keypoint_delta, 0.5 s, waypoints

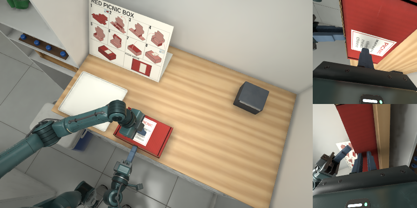R -99 920 115, 34 24 91, -11 97 -22, 14. L -59 873 183, 38 90 -19, 43 0 90, 0. Base. Camera 967, 0 94 34, 100 0 0

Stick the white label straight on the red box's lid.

R500500500501496502500505500 L497509570 B500500500
